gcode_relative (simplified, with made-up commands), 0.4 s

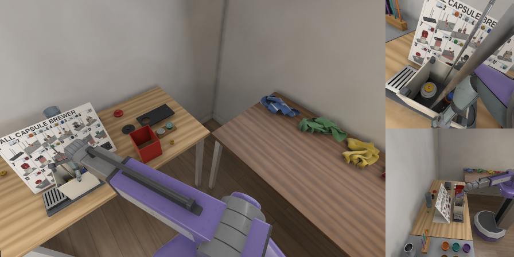R 670 350 130, -11 27 -96, 99 10 -9, 93, tips 14 -22 117, 22 109 115, 5 107 121, -12 114 114, -28 113 90. Base. Camera 22 129 894, 55 -36 -75, -55 -84 0

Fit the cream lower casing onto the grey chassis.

G91 G1 X-1.6 Y0.0 Z-1.0 A-0.2 B0.1 C-0.5 S92.8
M100 (ring) 0.0 0.9 -0.2
M100 (little) 0.4 1.0 -0.5
